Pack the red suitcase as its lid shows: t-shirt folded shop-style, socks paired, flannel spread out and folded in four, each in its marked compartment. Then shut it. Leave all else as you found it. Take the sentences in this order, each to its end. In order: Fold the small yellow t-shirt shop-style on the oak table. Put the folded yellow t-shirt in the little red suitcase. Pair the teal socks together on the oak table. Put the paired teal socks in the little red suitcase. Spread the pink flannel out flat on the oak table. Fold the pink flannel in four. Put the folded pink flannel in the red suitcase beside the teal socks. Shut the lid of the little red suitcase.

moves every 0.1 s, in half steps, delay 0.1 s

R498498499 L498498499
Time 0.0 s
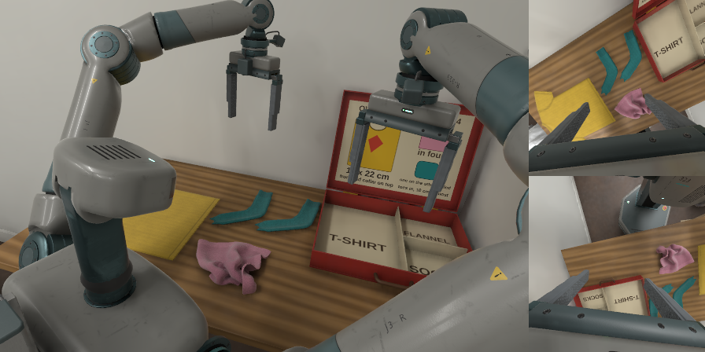C528 R562577379500600500420500560128e568536299 L496577466500600500580500440128e419534438

B498500505
B493502518
B487503535
B481504550
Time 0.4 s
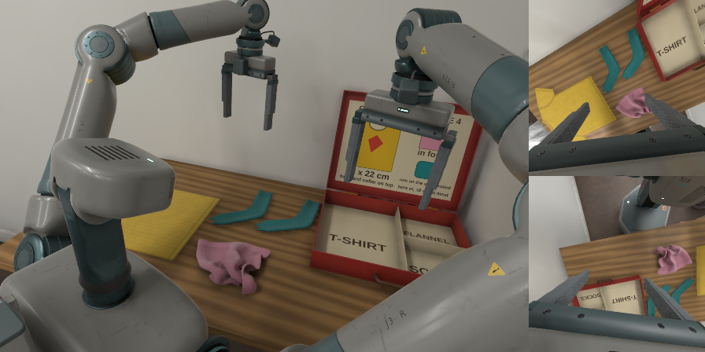C528 R558577384499600500417499556128e568536303 L487577466499600500583501444128e411534435

B476505561
B474506566
B474505566
B476504562
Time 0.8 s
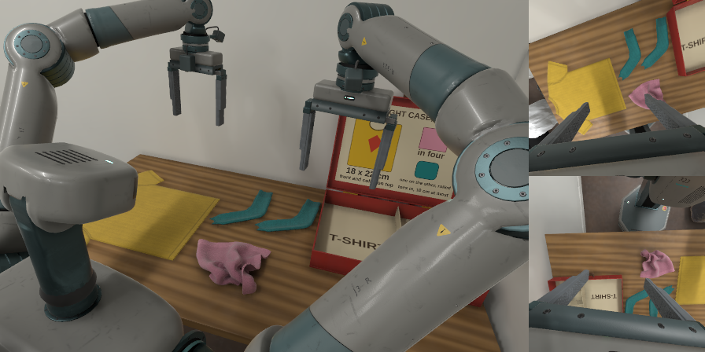C528 R538576395500600500409500542128e563536315 L455577465500600500591500459128e390534424

B480504552
B486503537
B493501519
hold
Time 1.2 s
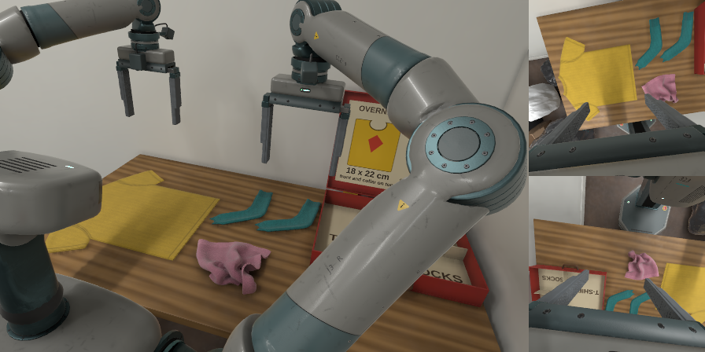C528 R521576402500600500404500528128e556536329 L430577460500600500596500472128e368534407

hold
hold
hold
hold
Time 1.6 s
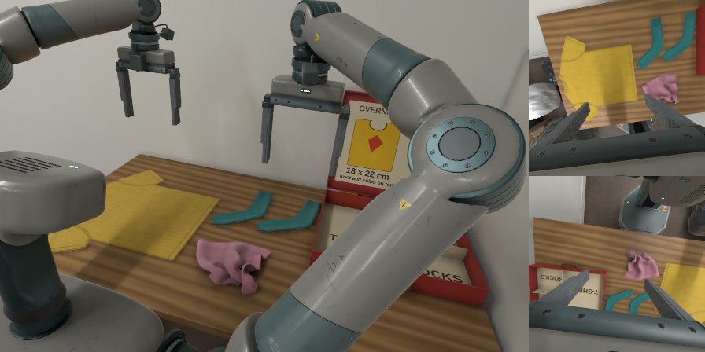C528 R523577402500600500404500529128e557536329 L431577460500600500596500472128e368534408

hold
hold
R496500499500502500493 L497500497500502500493
R479502505500512500500e494500516 L481504490500512500500e476512510
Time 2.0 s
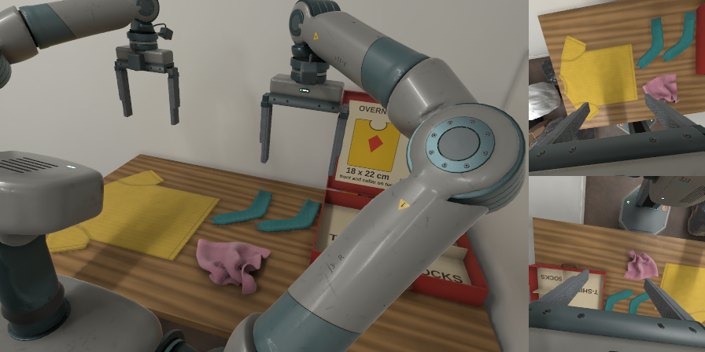C528 R522577402500600500404500529128e557536329 L431577460500600500596500472128e368534407

R455506511500526500493e486498528 L463510482500526500488e449520517
R436512518500534500500 L447516476500534500500e429524513
R423516523500536500493e468488539 L438522472500538500494
R419520524500538500500e460484539 L432524467500538500500
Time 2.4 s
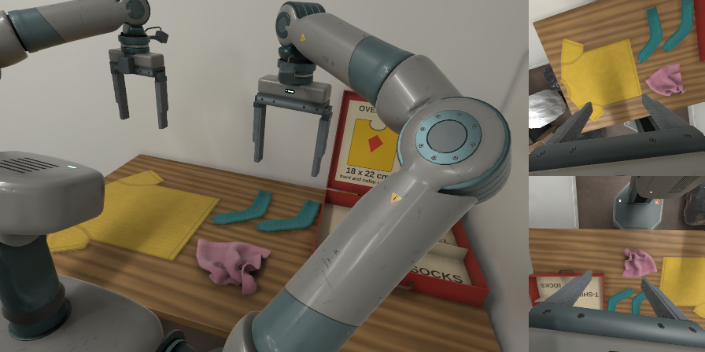C528 R513579405500600500411500545108e553534333 L423580457500600500589500455108e357537409

R415524523500538500493e460488545 L432528465500538500493
R413528523500538500500 L429532464500538500500
R410532526502536500493e454488548 L427538464498538500493
R408536529502538500500e451490551 L425542463498536500500
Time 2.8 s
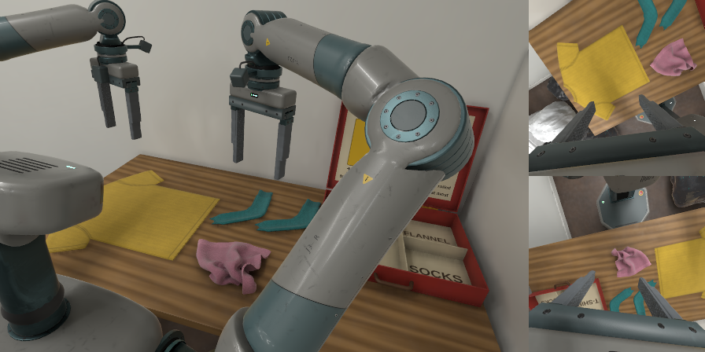C528 R500583409500600500422500562094e547532339 L413585452500600501578501438094e346540408

R408542529500538502493e457500560 L423544463500536500494
R410548526500538502500e455502559 L425548463500538500500
R412550526500536502493e447496552 L425552463500538500493
R414554525500536500500 L429556462498538500500
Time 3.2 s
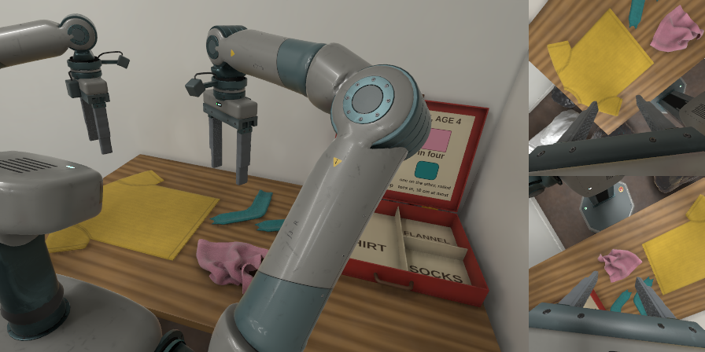C528 R484591415500600500438500579080e539531348 L399593446500600501562501422081e329548406

R415556525500538502493 L429558464498536500494
R419562524502538501500 L434562465498538500500
R425566522502538501493e433494537 L439566468498538500493
R432568519500536500500e432496533 L443566469500538500500
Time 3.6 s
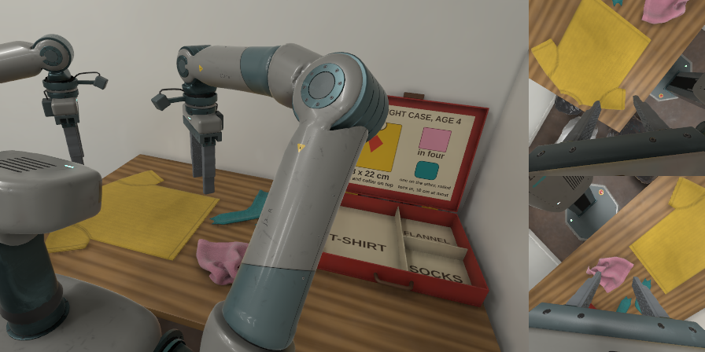C528 R469601419500600500458500591066e527529355 L387604440500600500543500410068e315558404

R438568517500536500493e436500534 L445568470500536500493
R444570516502538501500e458514545 L450568471500536500500
R450570514502538501494e466520547 L455570474498538500494
R458572512500538502500e465518542 L461570477499538502500
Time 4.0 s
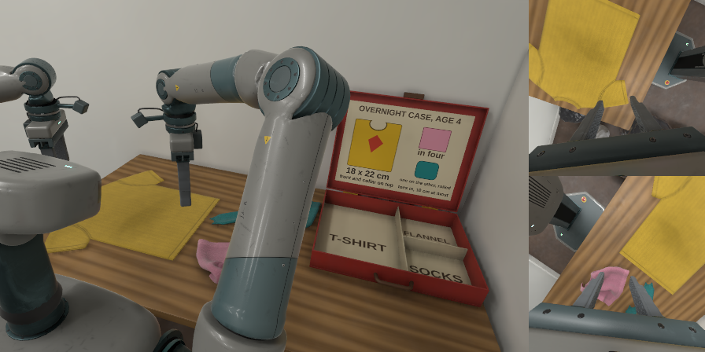C528 R457615423501600500482500598053e515530364 L376618435501600500518500402055e301573402

R464572511500536500493 L464570478500538502493
R467572510500538500500 L469570481500538500500e462556487
R471572507502538500493 L471570482500538500494
R477576506502538501500 L475570483500536500500
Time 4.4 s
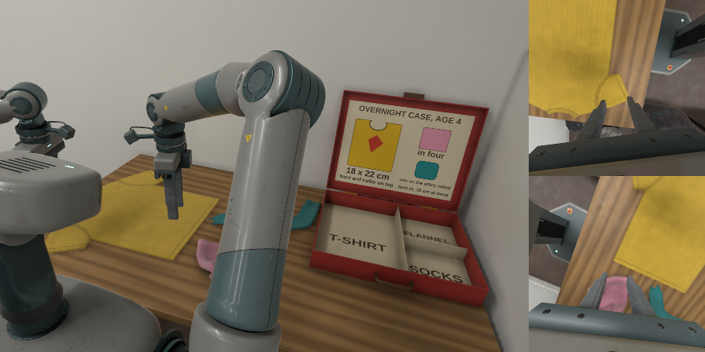C528 R451627425501600499502501600039e509532368 L371629432500600500498500400042e296581400

R480578503502536501496 L480570486500536500496
R484578504500532502500e457514527 L485570487500532500500
R484578502500526500500 L485568489500526500500
R488574503500516500500 L487566491500516500500
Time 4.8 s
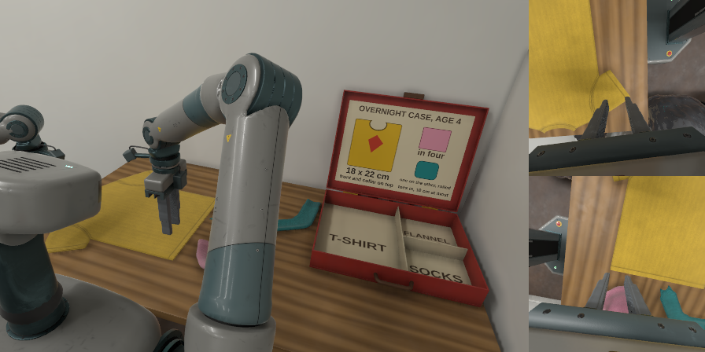C528 R447642427500600500525500597035e499534373 L366644430500600500475500403038e290592398

R492570500 L489562490
R496562499 L494556491
R498554500 L496548493
R500536498 L499530494
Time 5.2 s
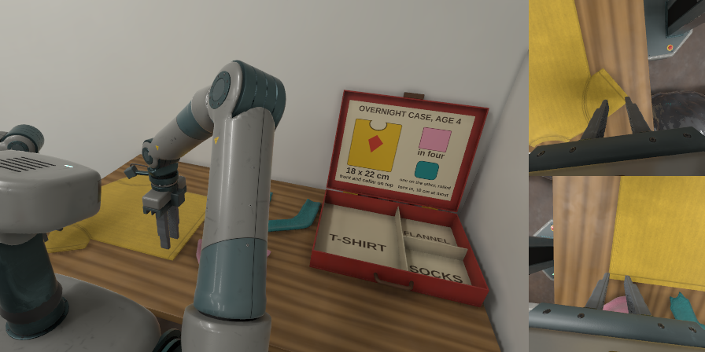C528 R446654427500600499528501596035e496538379 L365654429500600499472499404038e287598397

L500514498
hold
L501498498
hold
R500498498
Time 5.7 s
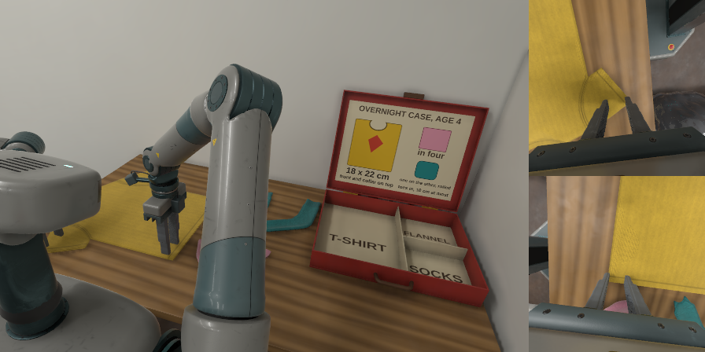C528 R446657427500600500528500596035e495539380 L365656428500600500472500404038e287599397

hold
L501496498
R501496496
hold
L501496498
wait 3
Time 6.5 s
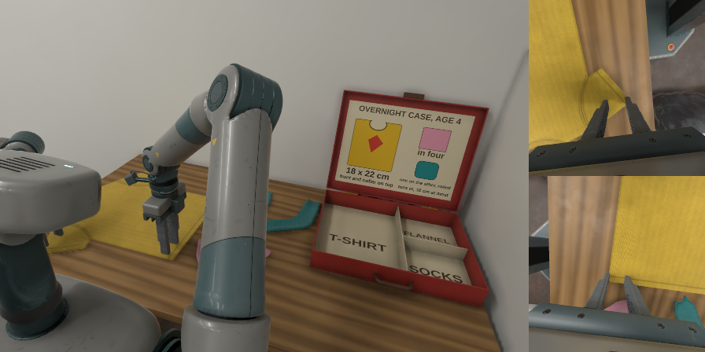C528 R445656427500600500528500596035e495538379 L365656428500600500472500404038e287599397

R502508500 L501506498
R502518501 L501516496e497502497
R502524501 L499524496
R504524501 L500526498
R504520499e509518518 L500520498
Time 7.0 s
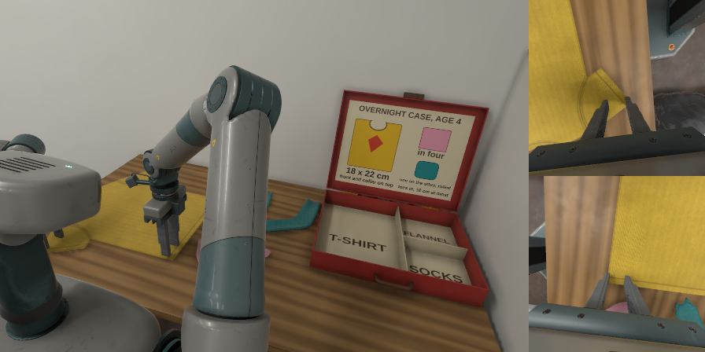C528 R446659427500600500528500596035e495540381 L365659428500600500472500404038e287600396

R502514500e513518519 L501512498
R502508500e510514516 L501508498
R501506498e502508510 L501506498
Re499506506
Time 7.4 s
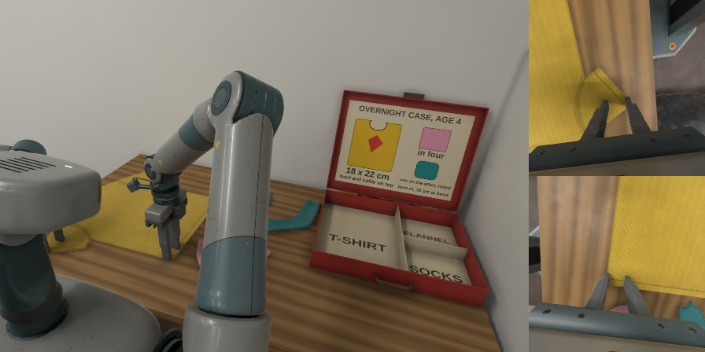C528 R446662428500600500528500596034e496542383 L365662428500600500472500404038e286601396

hold
hold
R502502500500500500494 L500500500500500500492
R502502501500500500490 L500500502
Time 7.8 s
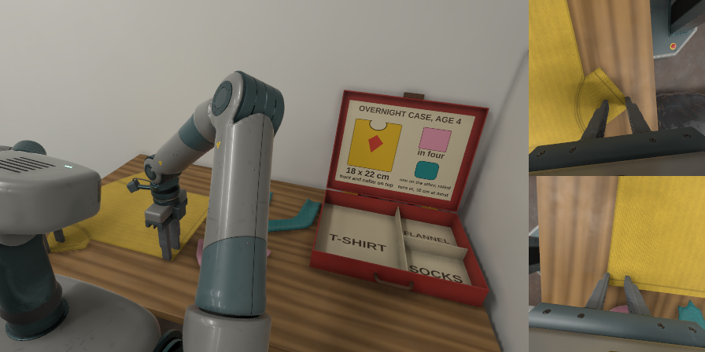C528 R446662428500600500528500596029e496542383 L364662428500600500472500404038e286601396

R502502501 L503500503
R502502501498500500497 L503500505500500500490
R503502503 L503500505500500500490
R503502503500500500497 L503500505
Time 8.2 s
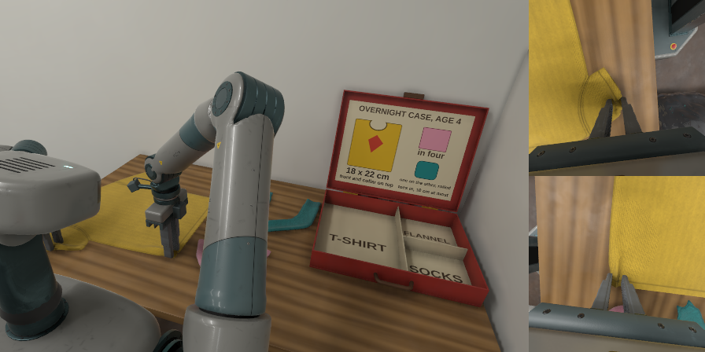C528 R446662428500600500528500596021e497543384 L365662429500600500472500404020e287600397

R501502504 L503500503
R500502502500500500496 L503500503500500502493
R503502503 L501500506
R503502503500500500496 L501500506500500500497
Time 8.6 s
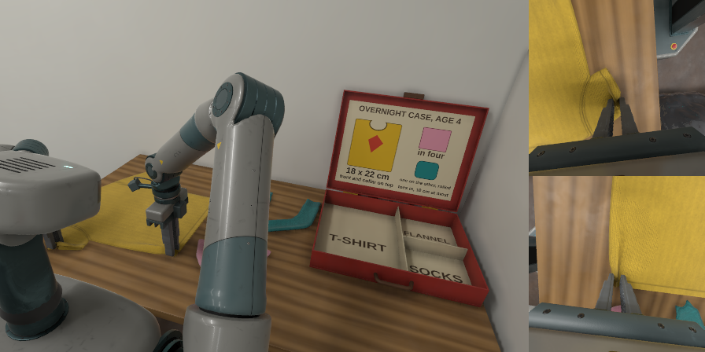C528 R446662429501600500528500596015e497543384 L365662430500600500472500404013e287600397

R503502503 L501500506
R503502503500500500495 L503500503500500500494
R503502505500500500495 L503500505500500500494
R504502507 L504500507
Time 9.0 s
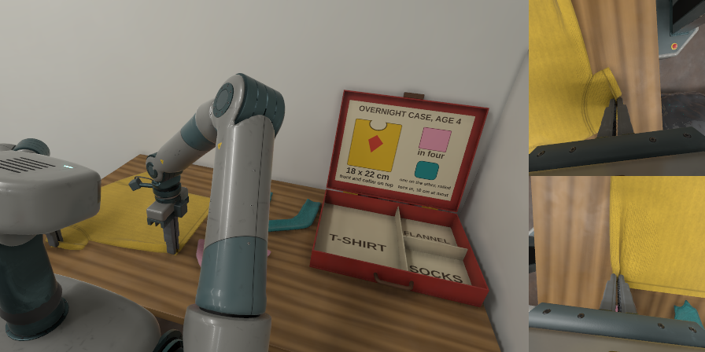C528 R447662430501600500528500596005e497543384 L365662431500600499472500404004e288600398

hold
L503500503
R502502500500500500490 L502500500502500500490
L502500500
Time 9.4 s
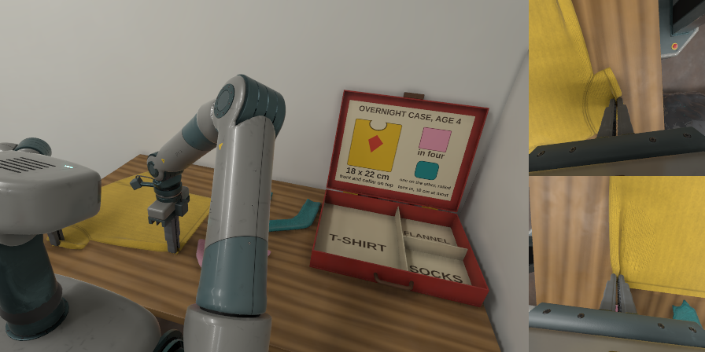C528 R447662431501600500528500596004e497544385 L365662432500600500472500404003e288599398

hold
hold
R502496500495500503500 L503482503497502503500
R502488501491500504500 L504464509493502504500
R503482503487500505500 L508450515489500505500
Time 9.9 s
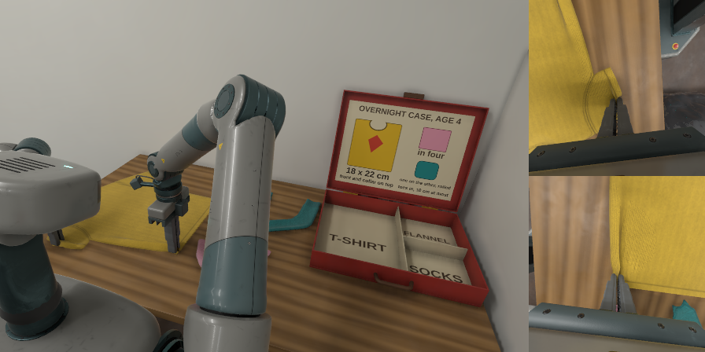C528 R447662431500600499528501596004e499545386 L365661433500600499472499404003e289598400

R503478503485500506500 L509446518488500503500
R503478503484500504500 L510446522488500503500e531458525
R503478505484500504500 L509448527488500503500e533456527
R504480507486500503500 L512452532489500505500
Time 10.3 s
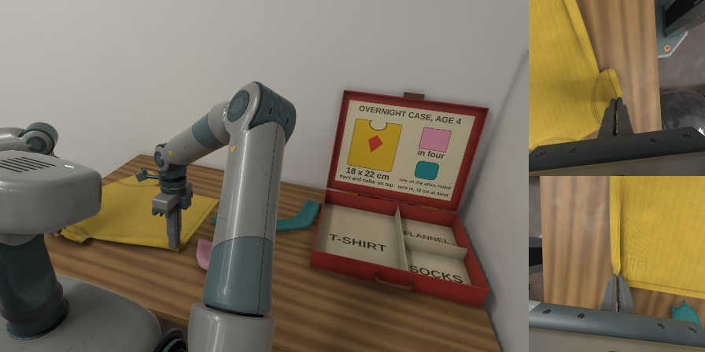C528 R447658432497599490528511595004e503549389 L367652437498600492472491404003e294591404

R504480509487500505500 L512454534491500504500
R504482509487500505500 L513458538491500504500
R507482511484500504500 L514460542490500502500
R505484511484500504500 L515464546488500503500
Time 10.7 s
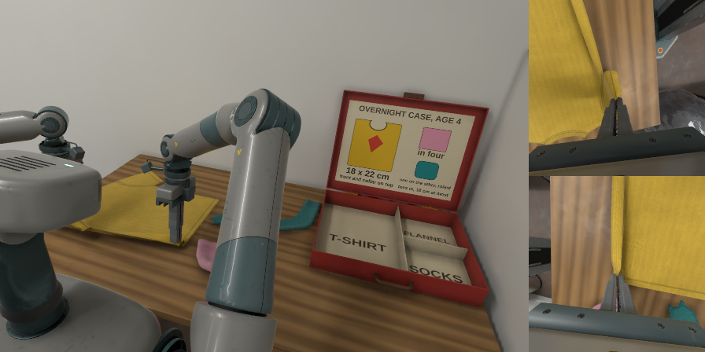C528 R448655434495598482527518594004e505551391 L369645442496599486472485405003e299586408

R505486511484500504500 L516468548488500503500
R505486511487500505500 L516474550489500505500
R507488513487500505500 L516476550491500504500e555474538
R507488513486500503500 L519482551491500504500e557476538
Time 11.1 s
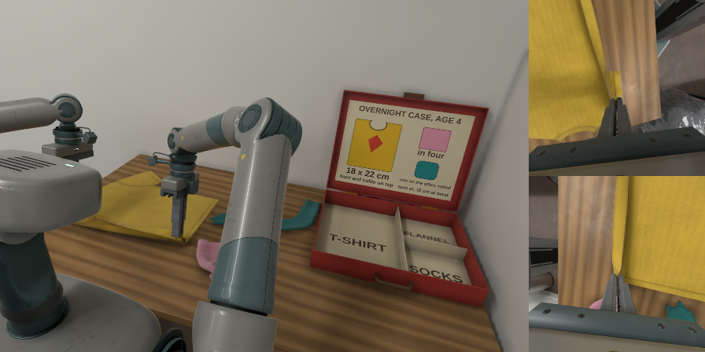C528 R448653436492596473527528592004e506556395 L371639451494597478473478406003e307581414

R505492513484500504500 L517486551491500504500
R505494513486500503500 L517492553491500504500
R506496515486500503500 L517496553490500502500
R505496513487500505500 L517500553490500502500
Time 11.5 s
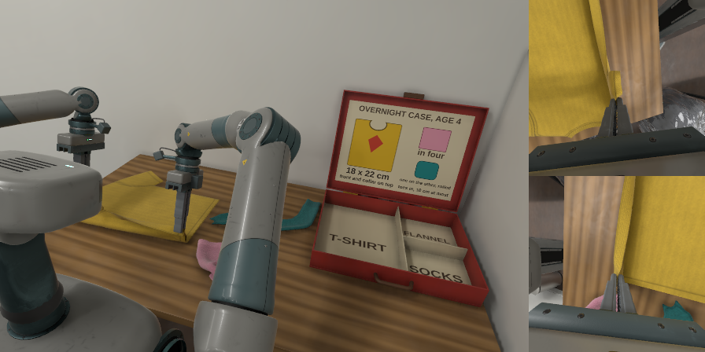C528 R449651439490593465526536589004e506562399 L374637460492596472473471408003e317578421

R505498513485500506500 L517506551491500504500
R505500513484500504500e497556530 L516512550489500505500
R505504513484500504500e497560530 L518516549489500505500
R505506511486500503500e495558528 L518520547489500505500
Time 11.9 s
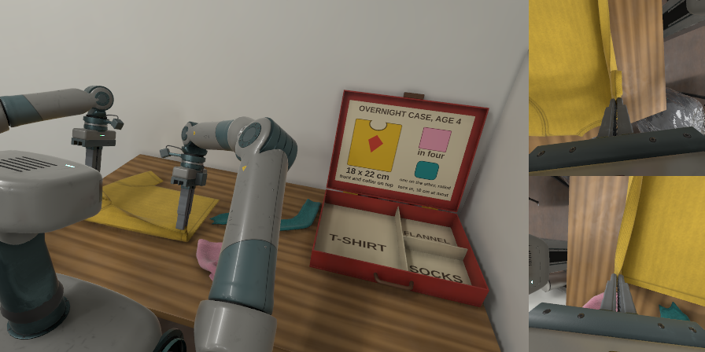C528 R450651442487589457525545586004e506569403 L377638470490593466474464410003e327579429

R507506511486500503500e488552526 L515524544491500504500
R506508509486500503500 L514528540491502504500
R504508509487500505500 L511532536490502502500
R504510507485500506500 L512536534490500502500
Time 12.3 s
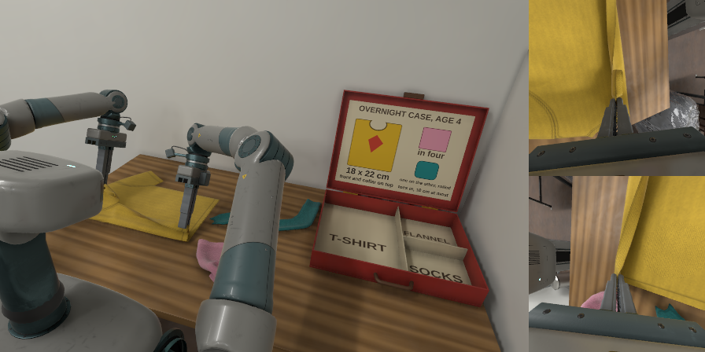C528 R451653444486585450524552582004e505577407 L379642478488590459475457413003e338582436

R504512507484500504500 L512538530491500504500e564534534
R503514505484500504500 L511542526491500504500e563536532
R503514503486500503500 L508544523489500505500e562540528
R503516503486500503500 L507546519488500503500e562542528
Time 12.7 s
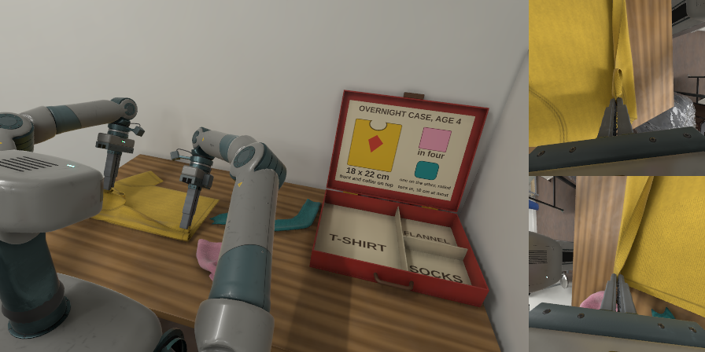C528 R452655446483580442523560576004e502586410 L381649484486587453475451416003e348587441

R502514501486500503500 L505544513490500502500e558538527
R502510500 L504530507495500503500
hold
R501498496
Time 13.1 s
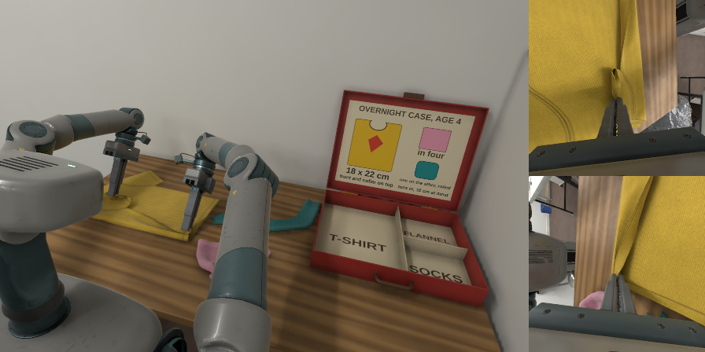C528 R452658447481575436521567571004e499593413 L382657488485584448476445420003e357593445

hold
hold
L501498498
hold
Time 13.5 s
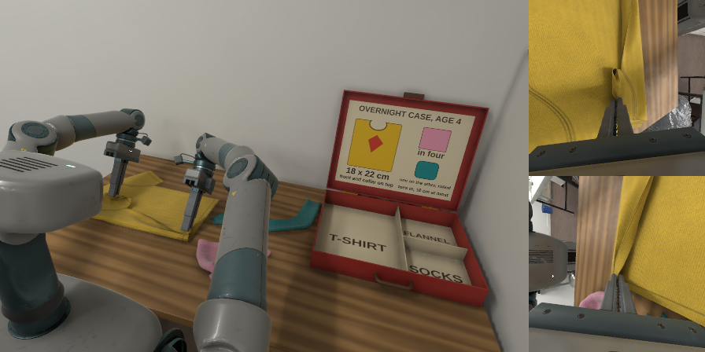C528 R452658447482574436521567571004e499594413 L382658488485584448477446419003e357593445

hold
R503498495
hold
hold
hold
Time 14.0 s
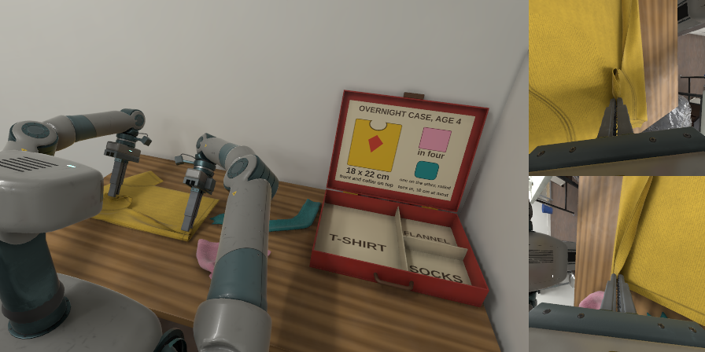C528 R452658447482574436521567571004e499594413 L382658488485584448477446419003e357593445

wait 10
R500496492500500500513 L500494492500500500514
R499490488500500500526 L499490486500500500526
R498486484 L496488483
R498486484 L496488483
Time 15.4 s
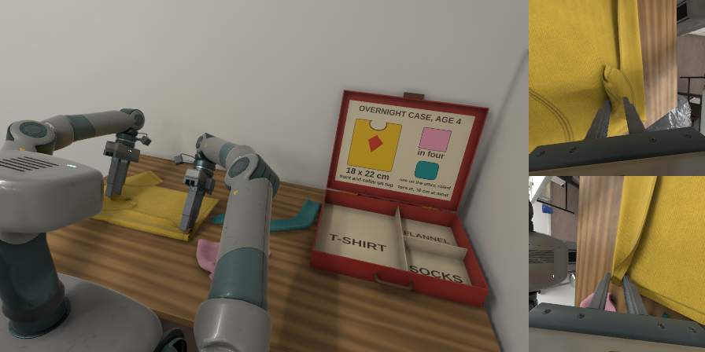C528 R452657446482574436522567571030e499593413 L382657487485584448477445419029e356593445

R499490488
R501494496 L501494494
R504498507504500501500 L505496505504500499500
R509498518508500498500 L508494517510500498500
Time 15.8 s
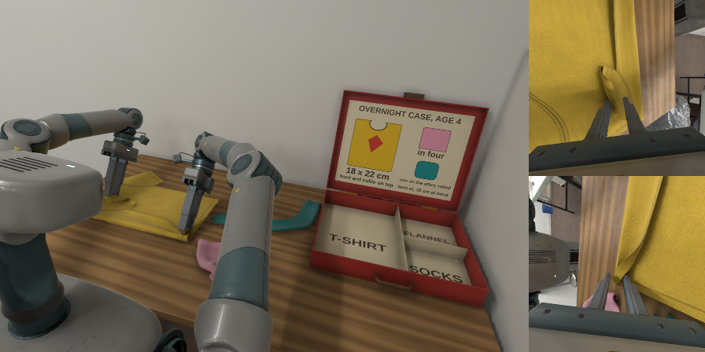C528 R451656445482574436522567571030e501591412 L381656485485584448477446419029e354591444

R511498526512500497500 L510494524513500495500
R512498530514500497500 L509494529515500494500
R512498532514500497500 L509494529516500496500
R510498533514500497500 L509494529516500496500
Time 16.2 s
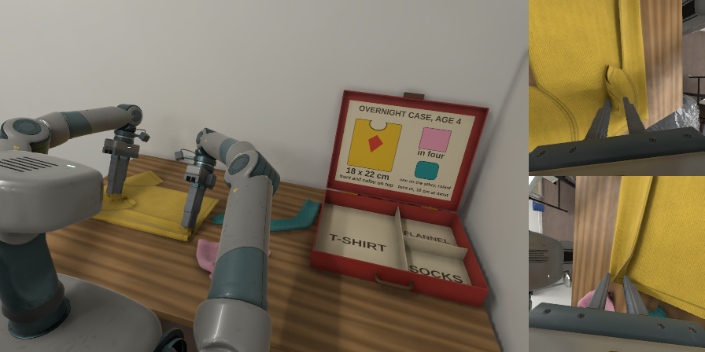C528 R453656451483579442523561576030e499591412 L383655491487588455475453415029e354591444

R512498530511500495500 L511494528516500496500
R510496531514498497500 L511494528517500496503
R511486536519498495500 L512484534519500495500e510488498
R511472545529500491500 L512472540523500494500e509480496
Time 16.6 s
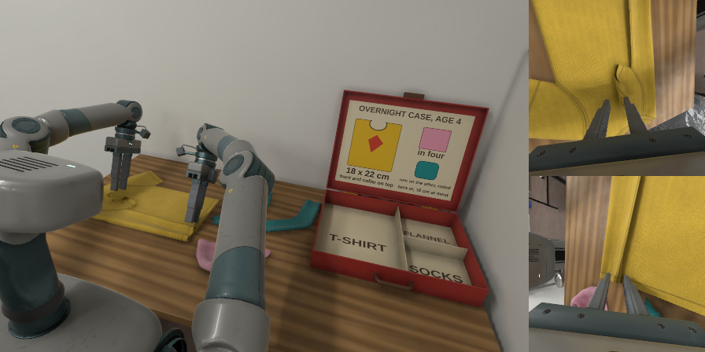C528 R455655456485583447523555580030e497591413 L384655496489592463474461412032e354590444

R511462547534500489500 L513462546525500492500e509478494
R512458549536500489500 L514458548527500491500
R510458549535500491500e499462488 L514458548527500491500
R510458549535500491500e501466487 L514458548525500494503
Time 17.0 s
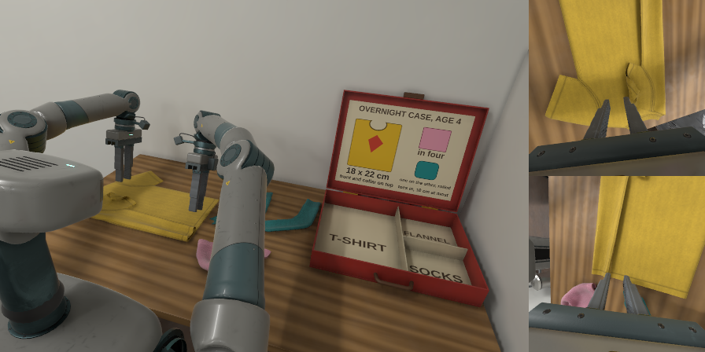C528 R457648466491594467526535590030e496582409 L387648505494598479473478406032e355584442

R509454543533500492500e498462484 L512454540523500494500
R509446535531500490500e495456481 L510448533519500495504
R507442527527500491500 L508442525517500496500
R504440526527500493500 L510440524516500496500
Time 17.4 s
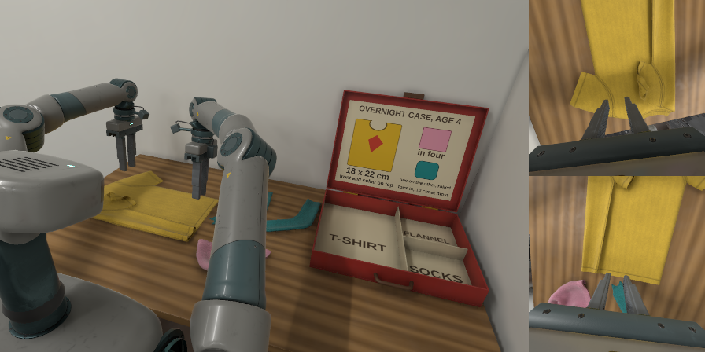C528 R458640474496599485528516595030e496573406 L389640512498600491472490404036e355580440

R504442526525500494500 L510440524516500496500
R504444524525500494500 L510446522514500497500
R504462516517500496500 L508460515510500498500
R501478506
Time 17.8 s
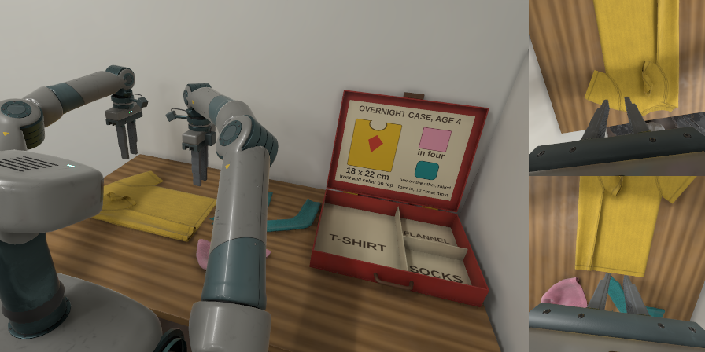C528 R458631478500600499528501596030e496566402 L390631516500600499472499404036e357577439

hold
hold
hold
hold
hold
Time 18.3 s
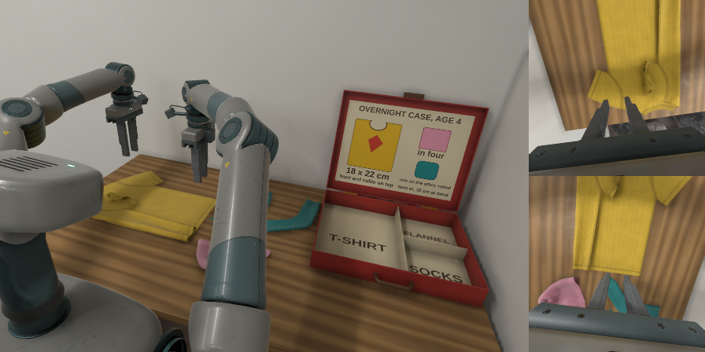C528 R458630478500600500528500596030e496565401 L390630517500600499472499404036e357577439

hold
L499498496
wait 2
L501496496
hold
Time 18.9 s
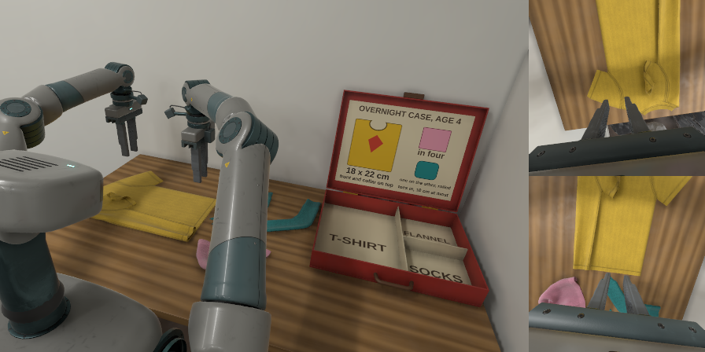C528 R458630478500600500528500596030e496565401 L390630517500600499472499404036e357577439

hold
B504500500
B513500500
B524500500
B531500500
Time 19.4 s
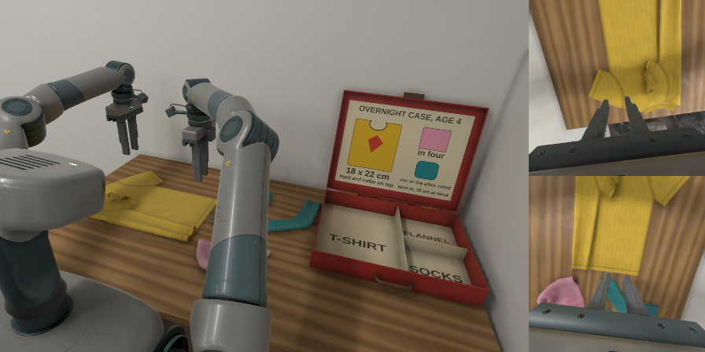C528 R459629481500600500528500596030e497565404 L391629519500600500472500404036e358577441

L502504501500500500500 B528500500
B517500500
hold
L499484486
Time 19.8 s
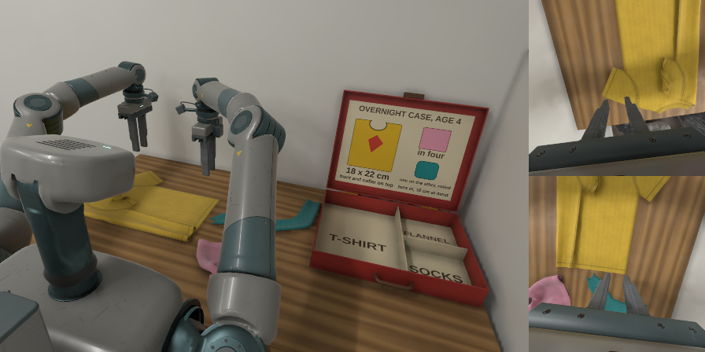C528 R462631492500600499528501596030e500565414 L394631530500600499472499404036e360576452

hold
hold
hold
hold
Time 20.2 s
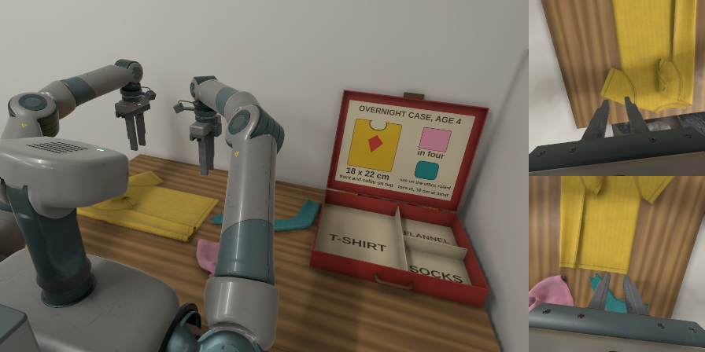C528 R462630491500600500528500596030e500565414 L394630529500600500472500404036e360577451

hold
hold
hold
hold
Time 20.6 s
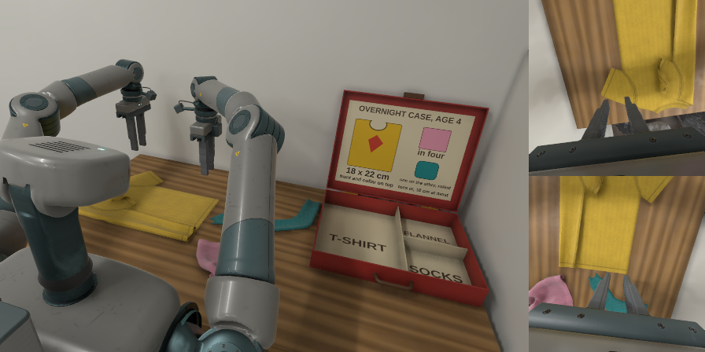C528 R462630491500600500528500596030e500565414 L394630529500600500472500404036e360577451

R501502498 L501502498
R504516501 L503514503
R508534506 L502532510
R509554512 L505552519
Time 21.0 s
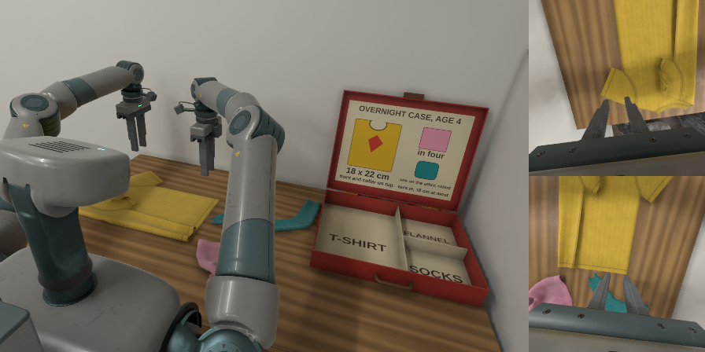C528 R462633491500600500528500596030e500566414 L394632530500600500472500404036e361578452

R510568514 L506568523500500500497
R509576512e514552525 L505578521500500500497
R511580512e519556526 L504580517
R508580508 L505578513
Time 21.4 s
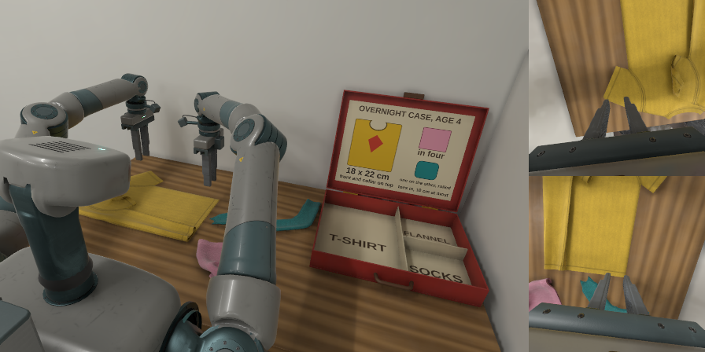C528 R464644494500600500528500596030e502571417 L395644534500600499472499404033e362584455

R508576506 L505576511
R505568503 L504570507e506536509
R504558501 L503558503502500500500
R502540500 L502540500
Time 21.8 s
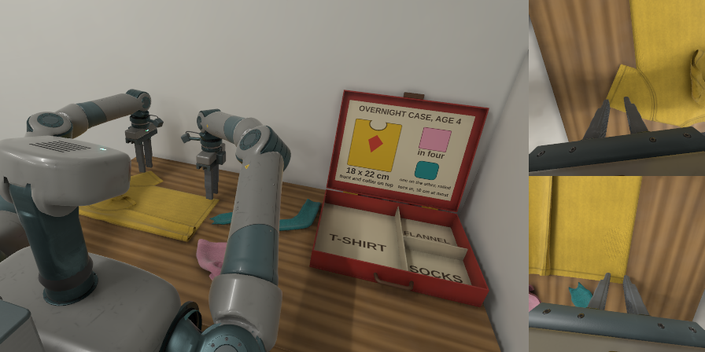C528 R465657495500600500528500596030e505578420 L395657536500600499472499404033e362591457

R502522500 L501522498
R501512498 L501512498
R501508498 L501508496
R501506498
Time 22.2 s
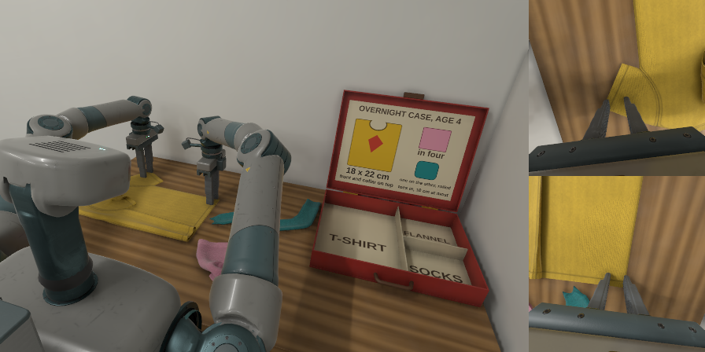C528 R465662496500600500528500596030e506581421 L395662536500600500472500404033e361593457

R501504498
hold
hold
R501504496500500500493 L501502496500500500493
R501502494500500500490 L501502494500500500490
